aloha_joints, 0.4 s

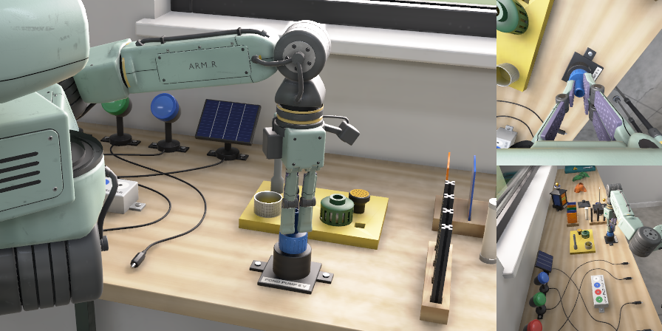R joints -72 98 74 118 -104 -100 156, 628 84 94, 0 0 -100, -42 -91 0, 13. Torso joints 572. Base. Camera 16 -612 576, 55 73 -40, 80 -60 2
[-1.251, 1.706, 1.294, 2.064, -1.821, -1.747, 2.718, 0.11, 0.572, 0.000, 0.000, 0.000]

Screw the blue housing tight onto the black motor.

[-1.252, 1.705, 1.294, 2.064, -1.820, -1.747, 2.766, 0.20, 0.572, 0.000, 0.000, 0.000]
